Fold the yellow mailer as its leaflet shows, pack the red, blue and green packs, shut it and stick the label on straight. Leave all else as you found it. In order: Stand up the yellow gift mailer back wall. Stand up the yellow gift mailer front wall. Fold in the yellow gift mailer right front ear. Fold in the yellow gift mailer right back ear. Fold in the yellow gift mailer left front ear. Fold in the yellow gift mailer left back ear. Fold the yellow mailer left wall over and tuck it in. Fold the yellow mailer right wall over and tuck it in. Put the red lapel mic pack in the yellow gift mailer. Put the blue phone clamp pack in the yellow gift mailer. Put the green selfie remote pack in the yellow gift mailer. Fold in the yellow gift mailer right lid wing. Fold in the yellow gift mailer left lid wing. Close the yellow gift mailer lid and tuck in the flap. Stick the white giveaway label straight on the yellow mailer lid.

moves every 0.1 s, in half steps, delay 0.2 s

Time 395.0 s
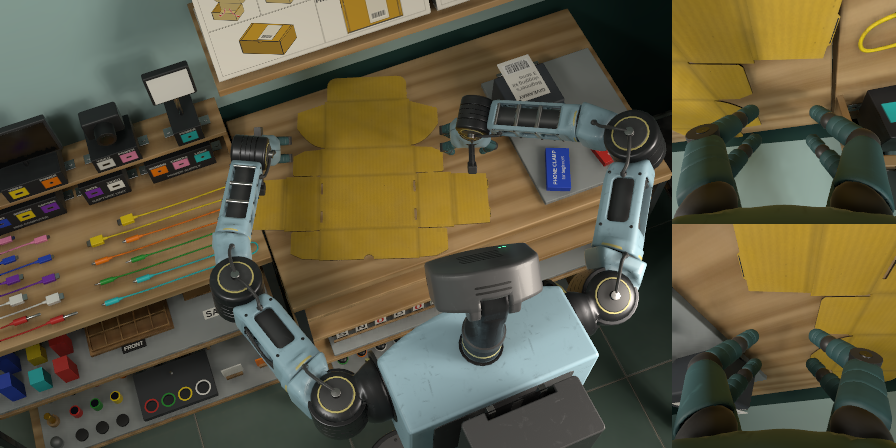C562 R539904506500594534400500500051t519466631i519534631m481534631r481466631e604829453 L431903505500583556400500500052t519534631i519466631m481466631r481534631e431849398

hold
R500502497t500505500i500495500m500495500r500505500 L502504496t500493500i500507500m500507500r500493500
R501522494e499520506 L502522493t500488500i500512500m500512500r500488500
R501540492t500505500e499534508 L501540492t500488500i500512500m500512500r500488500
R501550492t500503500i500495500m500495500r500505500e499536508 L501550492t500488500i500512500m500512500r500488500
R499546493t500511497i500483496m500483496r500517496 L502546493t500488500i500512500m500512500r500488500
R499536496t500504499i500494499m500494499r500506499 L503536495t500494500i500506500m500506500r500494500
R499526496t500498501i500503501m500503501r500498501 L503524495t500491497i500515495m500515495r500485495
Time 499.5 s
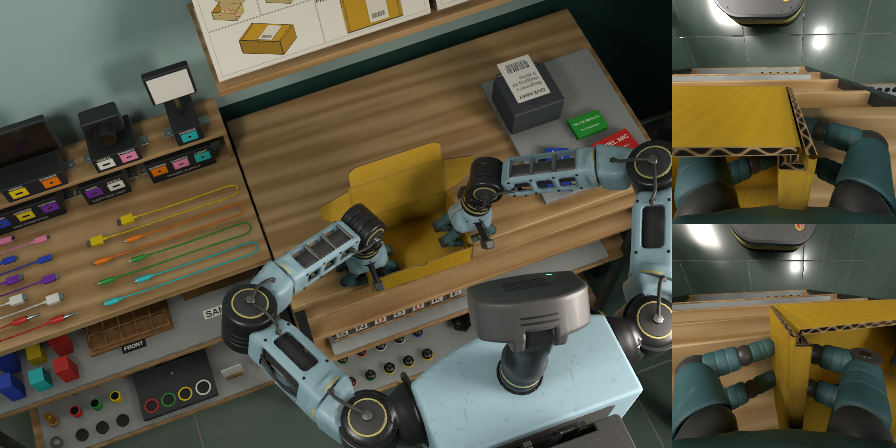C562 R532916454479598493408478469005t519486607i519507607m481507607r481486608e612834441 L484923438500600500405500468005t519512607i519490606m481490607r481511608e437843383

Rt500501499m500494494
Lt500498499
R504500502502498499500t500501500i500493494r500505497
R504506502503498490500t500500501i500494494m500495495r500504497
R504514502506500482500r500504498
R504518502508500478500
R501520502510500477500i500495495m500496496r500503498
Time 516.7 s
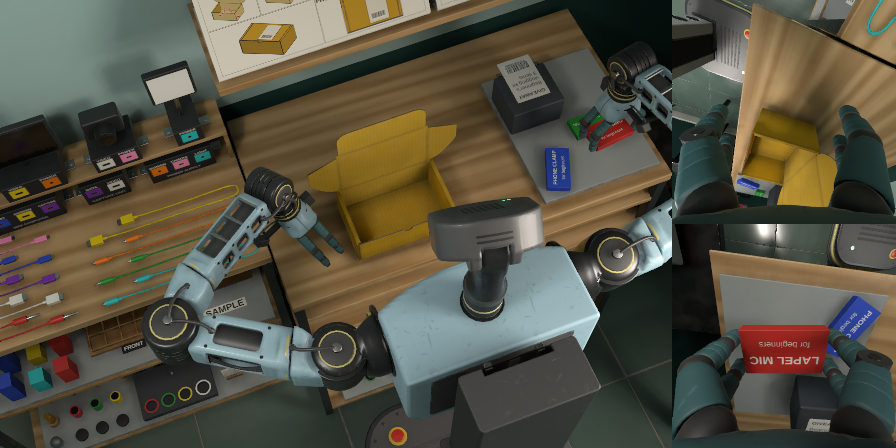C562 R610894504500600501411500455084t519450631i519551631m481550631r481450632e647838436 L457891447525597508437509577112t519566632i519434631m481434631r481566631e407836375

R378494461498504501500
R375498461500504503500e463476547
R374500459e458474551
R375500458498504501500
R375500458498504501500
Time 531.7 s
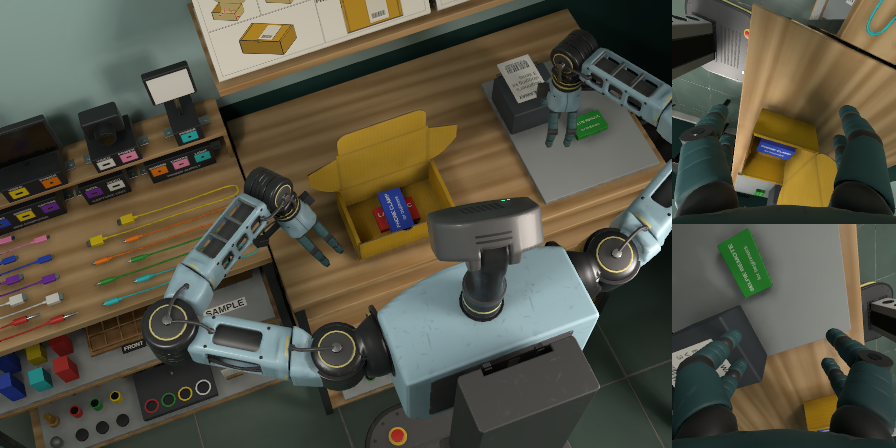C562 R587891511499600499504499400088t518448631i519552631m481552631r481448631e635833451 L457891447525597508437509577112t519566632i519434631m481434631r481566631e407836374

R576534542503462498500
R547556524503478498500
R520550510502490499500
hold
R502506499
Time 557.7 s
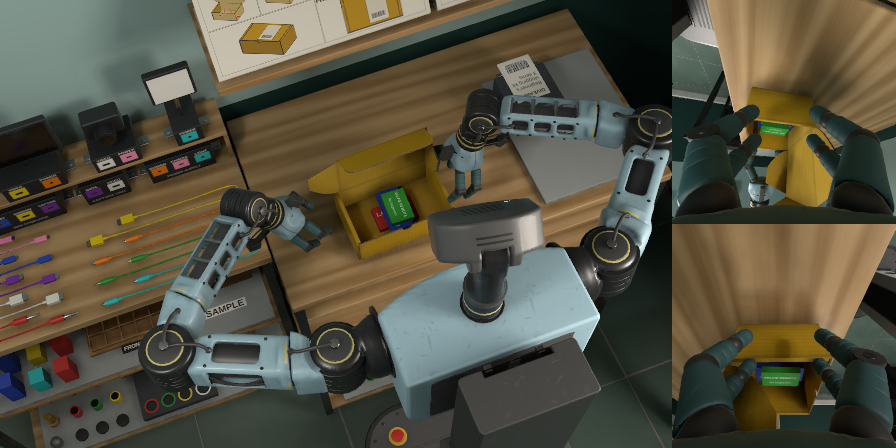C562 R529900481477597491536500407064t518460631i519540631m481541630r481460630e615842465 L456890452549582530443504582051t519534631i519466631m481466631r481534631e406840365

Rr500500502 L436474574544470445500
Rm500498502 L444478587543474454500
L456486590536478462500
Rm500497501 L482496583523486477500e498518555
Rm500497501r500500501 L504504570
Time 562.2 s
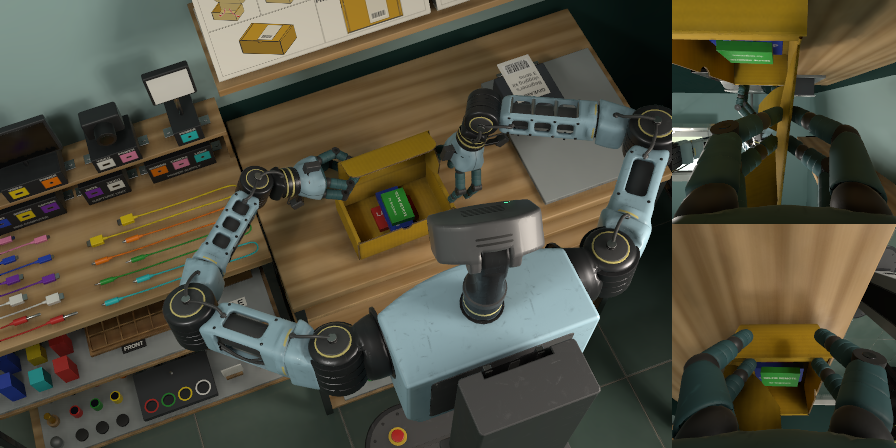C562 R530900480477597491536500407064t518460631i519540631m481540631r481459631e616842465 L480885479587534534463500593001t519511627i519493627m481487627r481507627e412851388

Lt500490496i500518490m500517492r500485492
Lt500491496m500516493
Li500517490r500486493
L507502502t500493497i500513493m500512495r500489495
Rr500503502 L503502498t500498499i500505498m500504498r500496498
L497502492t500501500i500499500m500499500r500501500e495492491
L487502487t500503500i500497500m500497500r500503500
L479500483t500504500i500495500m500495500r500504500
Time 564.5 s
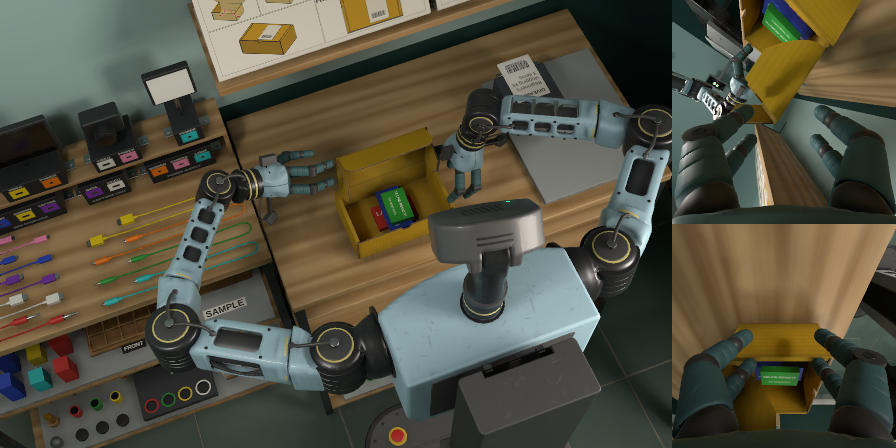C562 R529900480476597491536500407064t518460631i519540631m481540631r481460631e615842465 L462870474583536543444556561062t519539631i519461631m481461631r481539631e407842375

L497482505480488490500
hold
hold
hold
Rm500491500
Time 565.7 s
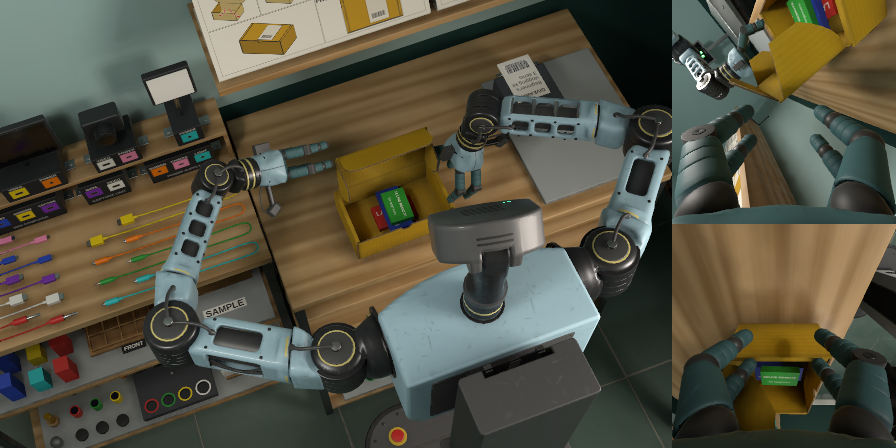C562 R529900480476597491536500407064t518460631i519540631m481540631r481459631e616842465 L461865475581538546444573540062t519539631i519461631m481461631r481539631e407839375

hold
L508500504e499494506
Re492502503 L531500514500502500500e505492519
L554500524e507492535
L566502529501502502500e509496541
L568504528499500498500e511494540
L560512519493498495500e509500534
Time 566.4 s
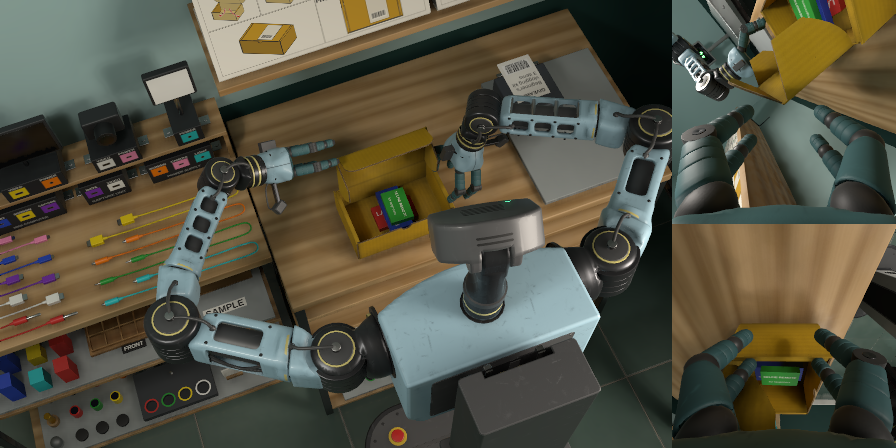C562 R529900480476597491536500407064t518460631i519540631m481540631r481460631e616842465 L465865477581538545444572540062t519539631i519461631m481461631r481539631e408838378

L551518506491496495500
Rr500505501 L538520490499500498500
L527516476509504505500
L521510468520510510500
Rm500490501 L518510465526512513500
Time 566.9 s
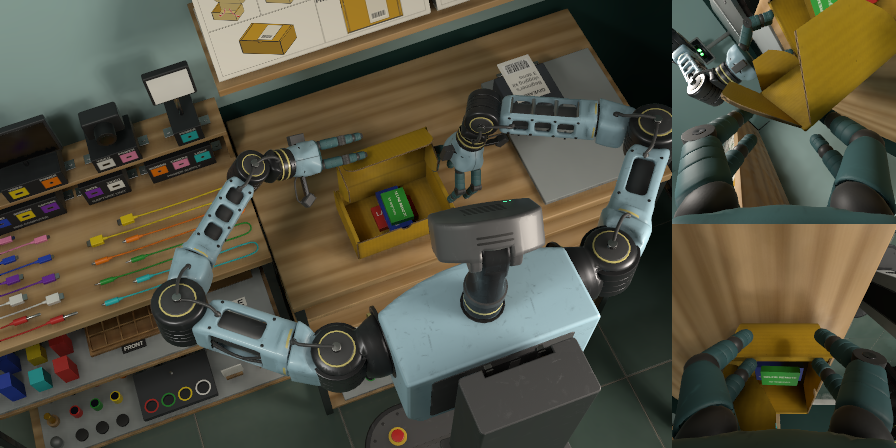C562 R529900480476597491536500407064t518460631i519540631m481540631r481460631e616842465 L478867481581538545445575537062t519539631i519461631m481461631r481539631e410838384

Rr500505500 L518512465528514516500
L517514466528514516500t499500501
L515516470528514516500
L515520473528514516500
Rr500506501 L513522477528514516500
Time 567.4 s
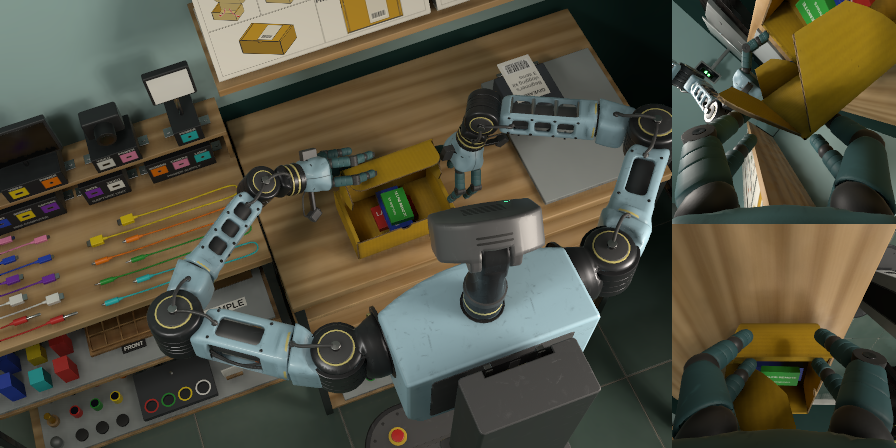C562 R529900480476597491536500407064t518460631i519540631m481540631r481460631e615842465 L482870473581537545442561555062t519539631i519461631m481461631r481539631e408840379

L514524479528514516500
L512526480530514515500t501500500
L512528483530514515500i500501500
L512532483530514515500
L510532487528514516500
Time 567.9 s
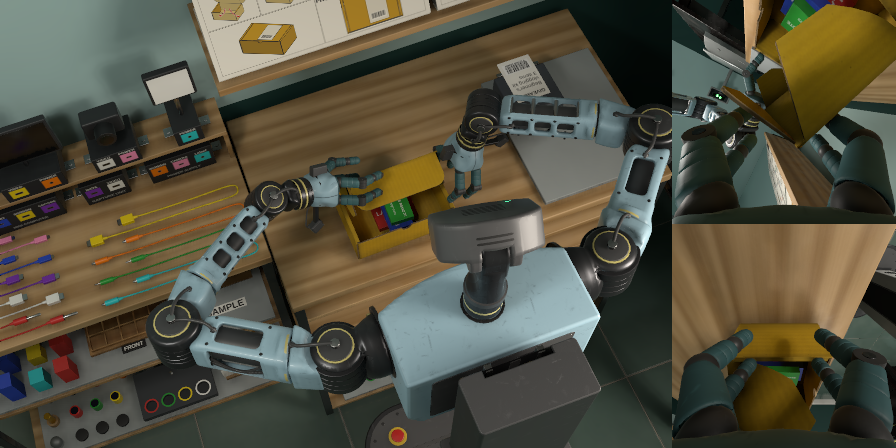C562 R529900480476597491536500407064t518460631i519540631m481540631r481460631e615842465 L485874469581538544442542570062t518539632i519461631m481461631r481539631e408842376

L509536488528512516500
L508540491529512518500
Rm500490500 L506544495529512518500
L504542499527512515500i500503500
L502528503i500504500
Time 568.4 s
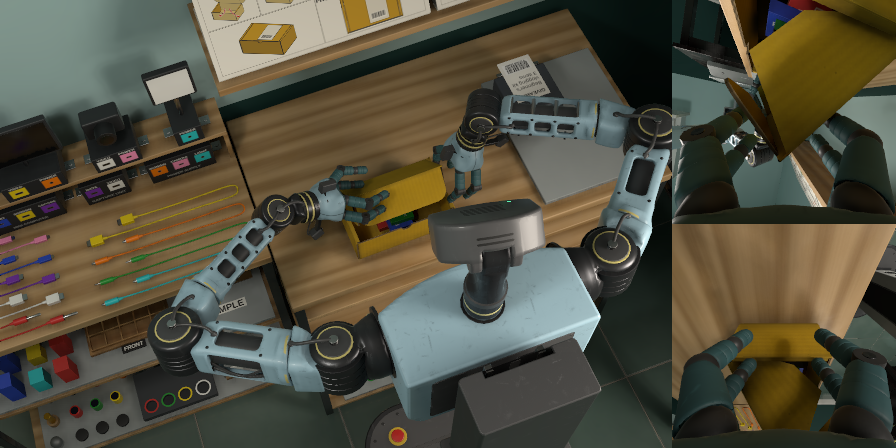C562 R529900480476597491536500407064t518460631i519540631m481540631r481459631e615842465 L488881465581537544447516583064t519539632i519459631m481461631r481539631e408846374

Rr500507500 Li500506500
Li500507500
Li500508500
Rr500508501
Li500509500
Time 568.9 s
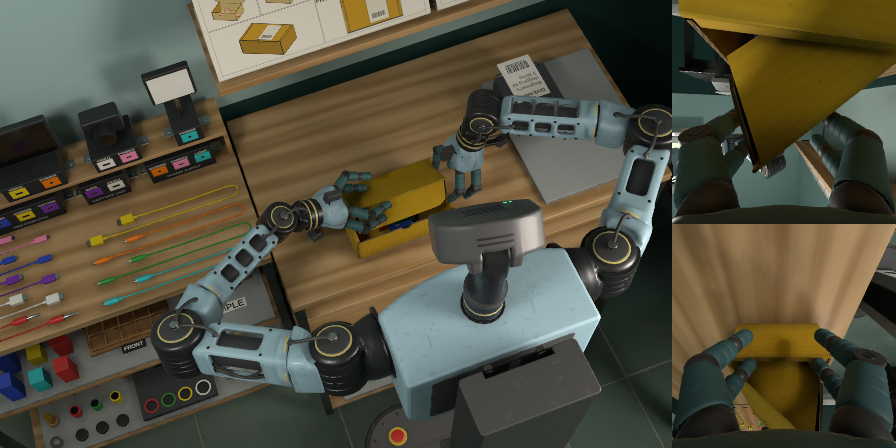C562 R529900480476597491536500407064t518460631i519540631m481540631r481459631e615842465 L488887464582537544451503587065t519539632i519457631m481461631r481539631e408849375

Li500510500
Rm500491501 L500504503504500502500
Rr500509500 L502510499509504505500i500510500
L503514498515506509500
L505518496517508509500i500509500
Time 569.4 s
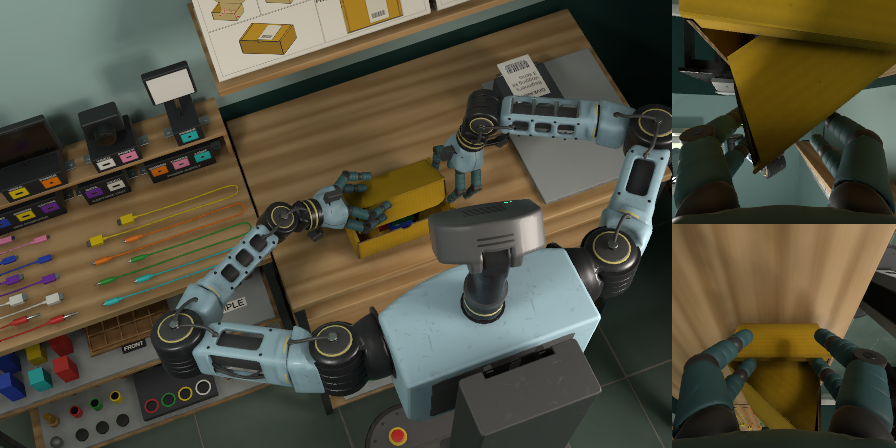C562 R529900480476597491536500407064t518460631i519540631m481540631r481459631e615842465 L489887464581537544451502587063t519539632i519460631m481461631r481539631e408849375

L505518496519508511500
L505518496520508510500
L505518496521508511500
L505518496520508510500
L508518497517508509500
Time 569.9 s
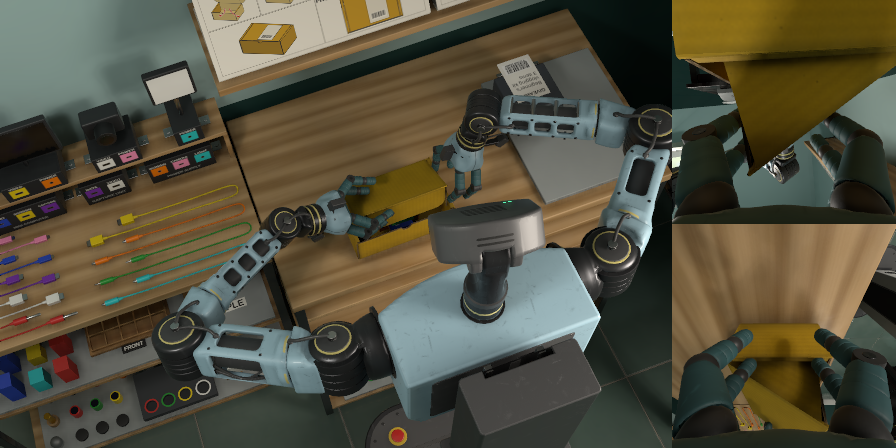C562 R529900480476597491536500407064t518460631i519540631m481540631r481460631e615842465 L490890463582538544457488590061t519539632i519461631m481461631r481539631e408851374

L513516494513506507500
L516514495505502503500
L516510498496496498500
L513506500487494493500t500500499
L510504503481492489500t500495499i500507499m500507500r500494499
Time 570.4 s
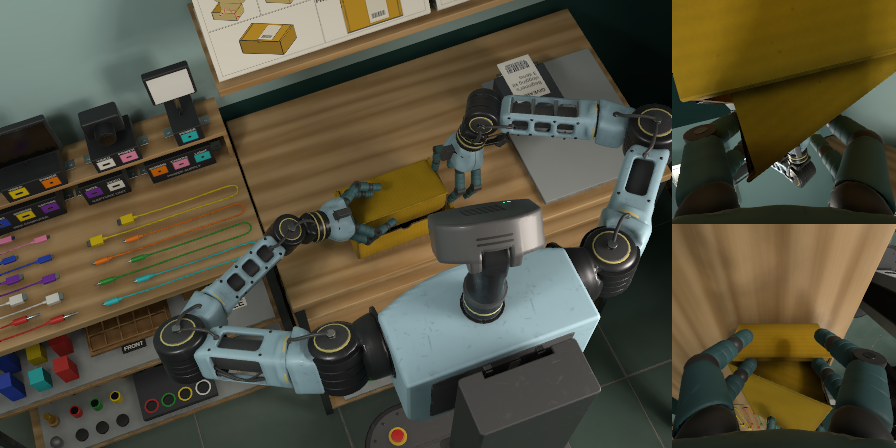C562 R529900480476597491536500407064t518460631i519540631m481540631r481460631e615842465 L492893461581537544463475589061t519541631i519463631m481461631r481539631e409853374

Rr500509501 L508504504479492489500t500489499i500513498m500514499r500487498
L508504504477492487500t500483499i500520496m500520497r500480496
L508504504476490486500t501487500i500517497m500512498r500488498
Rr500509500 L507506505472490484500t501491501i500510499m500504500r500499501
Rm500490500 L507506505472490484500t501493501i500505500m500497501r500507502
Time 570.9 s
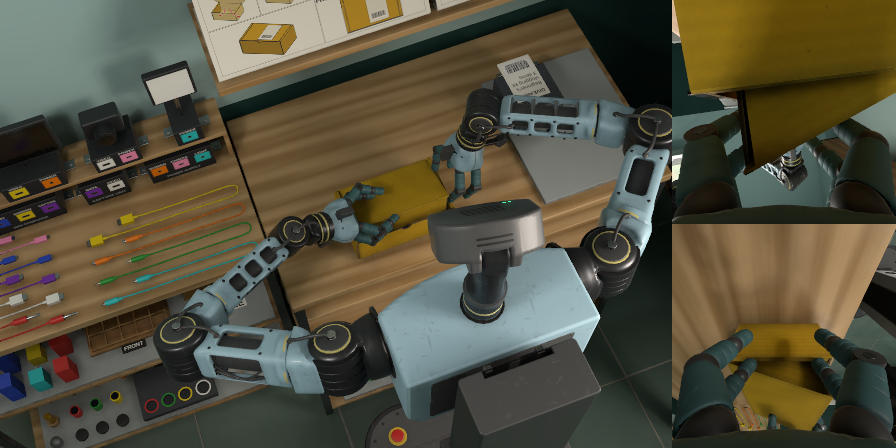C562 R529900480476597491536500407064t518460631i519540631m481540631r481460631e615842465 L493894461581538545456486589061t517543630i519465631m481470630r481528630e409852374

L507508505472492484500t502494501i500503500m500492502r500509502
L507508505473492485500t502495501i500503500m500492501r500508501
L506510508473492485500i500504499m500494500r500506500
Rm500490501r500510500 L505510509473490485500t502495500m500495500r500505500e501494514
L505510509475492484500i500507500m500497500
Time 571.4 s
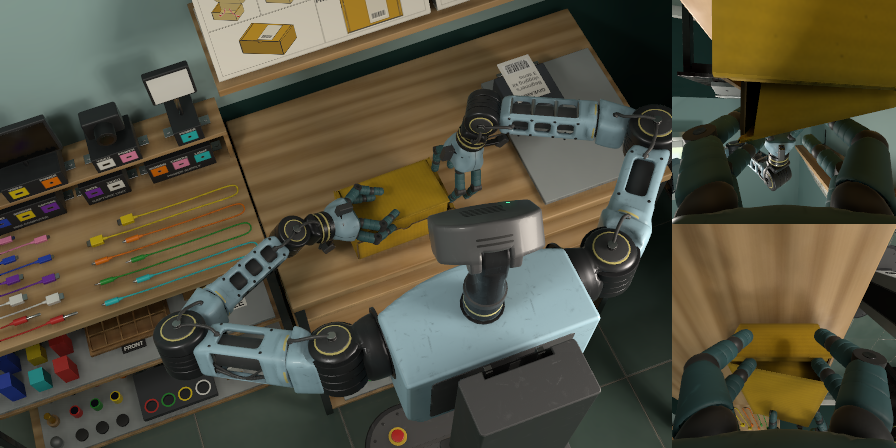C562 R529900480476597491536500407064t518460631i519540631m481540631r481459631e615842465 L493894461581538546450504586067t516544631i519461631m481469631r481530631e409851375

Rr500510500 L502508506480492488500t501497500i500497500m500495500r500505500
L501506502487496493500t501498500
hold
hold
hold
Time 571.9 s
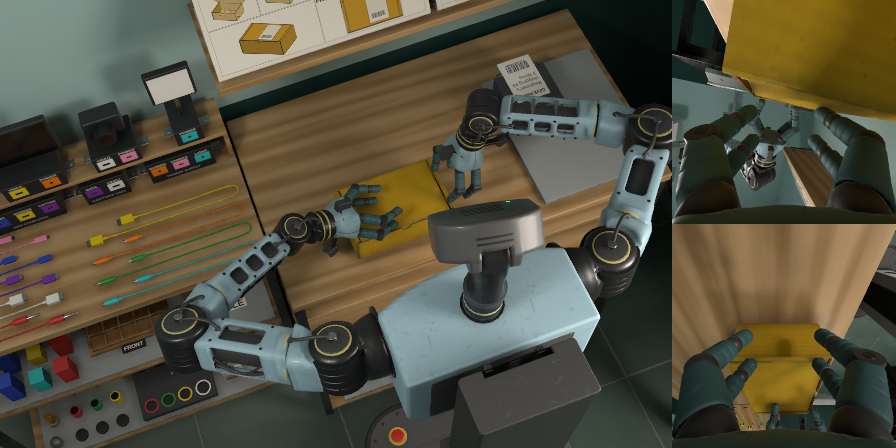C562 R529900481476597491536500407064t518460631i519540631m481540631r481460631e615842465 L494895463581537545445520581060t517540631i519464631m481463631r481537631e409851377

R500502500t500509500i500491500m500487500r500513500 L500484500497502500500t502490500i500510500m500510500r500490500
R501480502t500512500i500488500 L496462501498504504500t502488500i500512500m500512500r500488500
R504454505500502497500t500512500i500488500 L485454507506512521500t501488500i500512500m500512500r500488500
R502428506501504502500t500511500i500488500m500489500r500511500 L475460507514522540500t500488500i500512500m500512500r500488500
R489418511503516523500t500509498i500487497m500486497r500513497 L466472509522530554500t500489500i500512500m500512500r500488500
R470422521502530547500t500505500i500496500m500496500r500504500 L463478511524534560500t500488500i500512500m500512500r500489500
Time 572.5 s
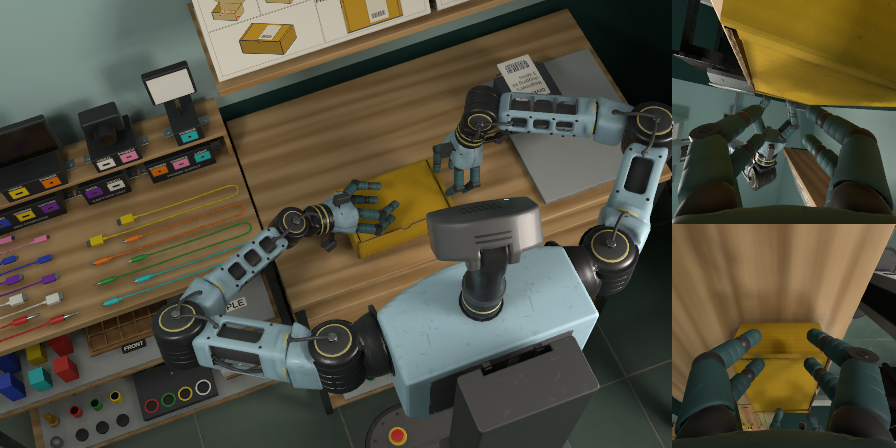C562 R529897481478597491536500407044t518471631i519530631m481530631r481471631e615841465 L493890464581540543447518583041t519529631i519472631m481471631r481528631e408847377

R463434521493542562500t500509498i500487497m500488497r500512497 L460482514524534563500t500489500i500512500m500512500r500489500
R464446516484546566500t500517494i500476490m500477490r500523491 L461482515524534563500t500493498i500511496m500512496r500489496
R471454508472546565500t500498500i500502501m500502501r500498501 L461484513524534563500t500497500i500504500m500504500r500497500
R475460507465546563500e548518464 L461486513524536560500t500493498i500511496m500511496r500489496
R483466511460548559500e546514464 L467488513522540557500t500483492i500524487m500523487r500477487
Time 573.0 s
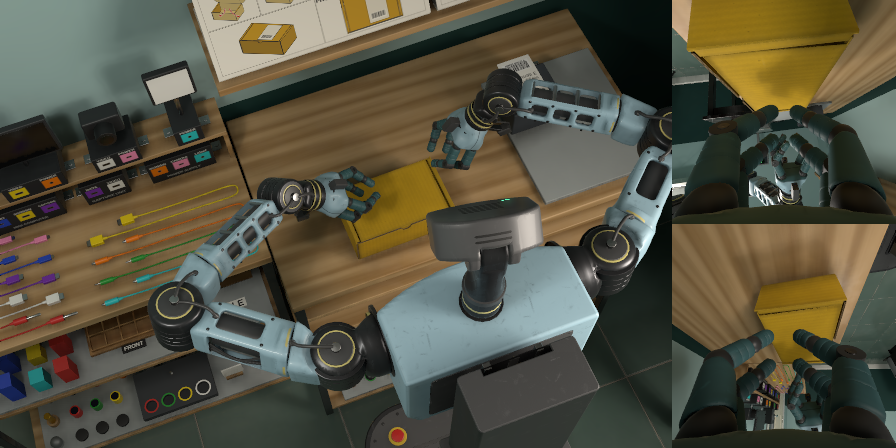C562 R523881485448585497514505401011t518486629i519513628m481513628r481487628e624840461 L484886466567566534469483593008t519512631i519488630m481488631r481512630e409836382

R489470519456548557500 L474492515518546552500t500498499i500503499m500503499r500497499e518466539
R495476527454550554500t500499501 L482498519513552549500t500498500i500504499m500505499r500495499
R500478536454552551500 L489502521507558545500t500504502i500495502m500496502r500504502
R506484543454554549500 L495506522505562542500t500501501i500498501m500499501r500501501
R511486553453554547500 L496506521504562540500t500502501i500495502m500495502r500504502
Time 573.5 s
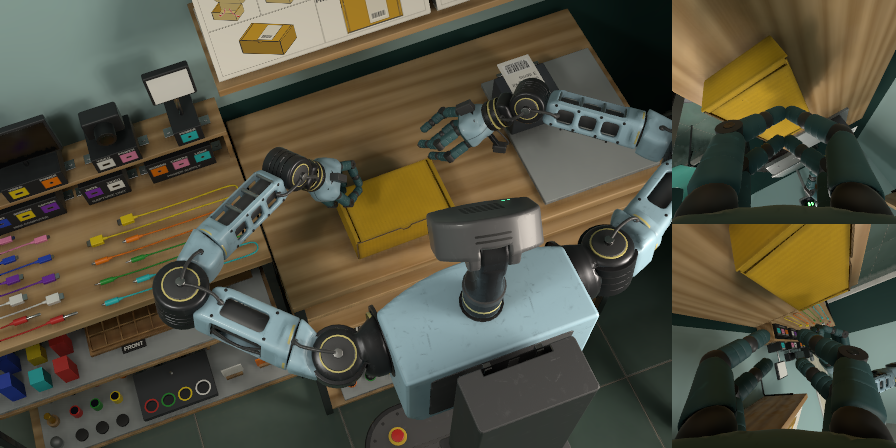C562 R518873488416554501482474405027t518478631i519521631m481521631r481479631e633843453 L477884469545585528511463592000t519508629i519495628m481494629r481507629e412829389

R514492560455554546500 L496506521504562540500i500496502
R518496568455556543500 L495506519504562540500i500497502m500497501r500502501
R517502573457560542500 L495506519504562540500
R518504578459560542500 L495506519504562540500
R516506582462562542500 L493506521505562542500e545480544
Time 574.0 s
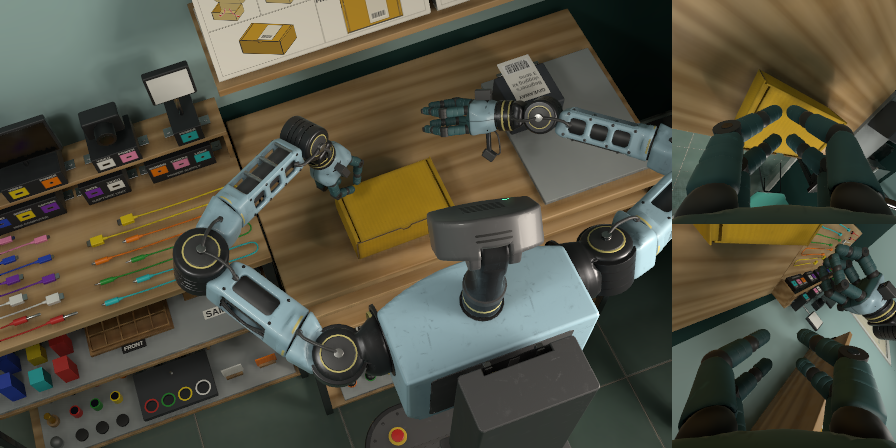C562 R520870501407526525464435433028t518478631i519522631m481522631r481478631e637847449 L475886474526596514562472573004t519510631i519490631m481490631r481510631e420825402

R517510586464564541500e468480533 L494506518505560539500e542478538
R516514592467568539500e457488542 L496504511504542528500e530484525
R515516593471570538500e446498548 Le513498513
R511518591476572537500
R506518589479574535500
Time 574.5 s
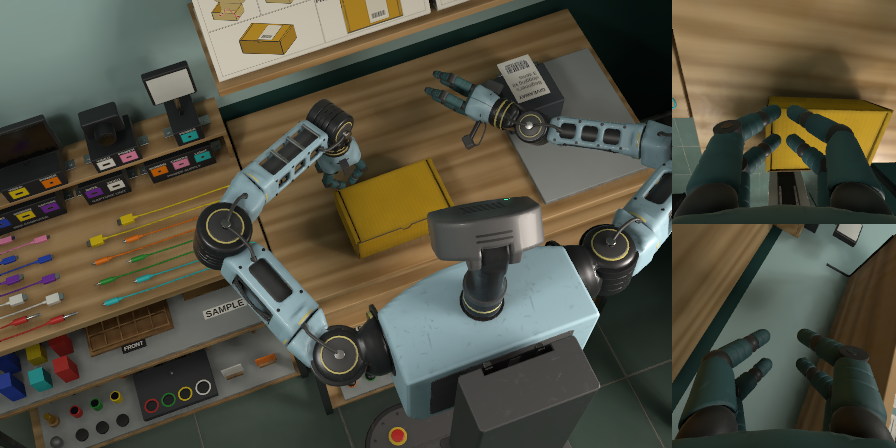C562 R524871521421510561468409474028t518478631i519522631m481522631r481478631e633843453 L473887479503599510593494537005t519510631i519489631m481489631r481510631e429821410

R506518585484578531500 L499500498
R505516580488580527500e391528553
R507512571495582522500e373530549
R508508562498584520500e367530538
R513506549500584516500e357532529
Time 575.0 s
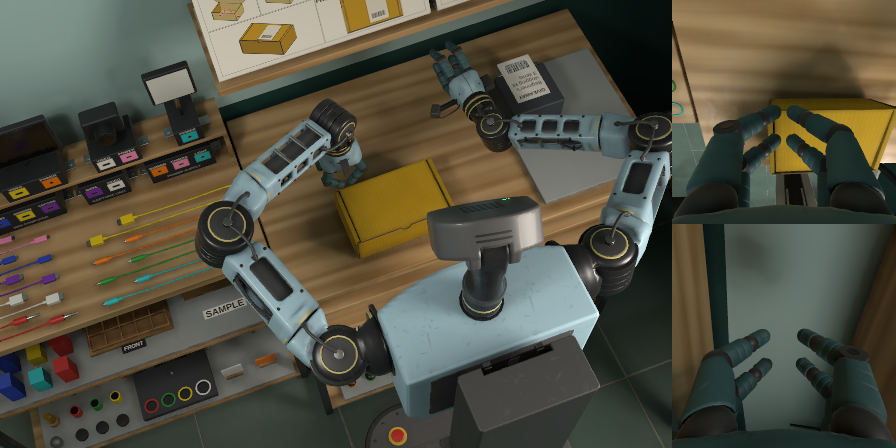C562 R528875542464507593487401502028t518478631i519522631m481522631r481478631e616847464 L473887479501599510594495535005t519510631i519489631m481489631r481510631e429822411

R518508536500584513500e359530515
R528516519496584511500e357532503
R535526503490584510500e363526491 L500498497
R545544483482584509500
R548556470479578509500
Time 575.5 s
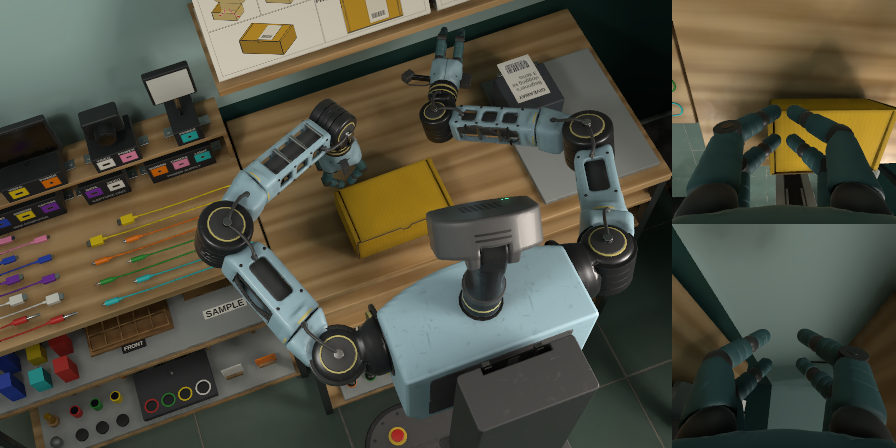C562 R534878554524507597502400507028t518478631i519522631m481522631r481478631e588854470 L473887479501599510594495535005t519510631i519489631m481489631r481510631e429822411

R535546470482554506500
hold
R505504491
hold
hold
